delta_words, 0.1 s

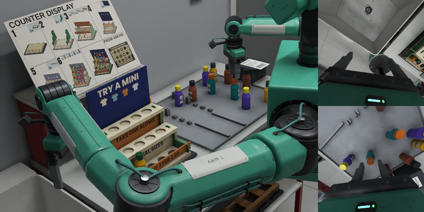R 253 816 1802, 1 100 0, -30 0 95, 43. L -283 679 980, 0 100 0, 32 0 95, 110. Base. Camera 939, -4 46 89, 100 8 0

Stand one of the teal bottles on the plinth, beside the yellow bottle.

R right 0 tipaway 0 L right 0 B500500500
